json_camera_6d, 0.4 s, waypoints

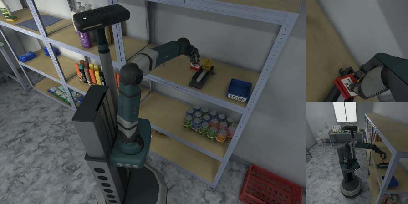R 259 -239 1201, 33 66 67, 44 -74 51, 0, tips 16 40 123, 20 55 125, 1 53 125. Base. Camera 768, -2 -72 -69
{"arm": {"position": [0.259, -0.239, 1.201], "rotation": [-0.835, -0.129, 0.535, 0.442, -0.737, 0.511], "gripper": 0.000, "thumb": [0.016, 0.040, 0.123], "index": [0.020, 0.055, 0.125], "middle": [0.001, 0.053, 0.125]}, "base": [0.000, 0.000, 0.000]}

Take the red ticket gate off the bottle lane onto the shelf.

{"arm": {"position": [0.249, -0.248, 1.269], "rotation": [-0.885, -0.054, 0.463, 0.357, -0.717, 0.599], "gripper": 0.000, "thumb": [0.020, 0.075, 0.103], "index": [0.019, 0.028, 0.111], "middle": [0.005, 0.041, 0.118]}, "base": [0.000, 0.000, 0.001]}
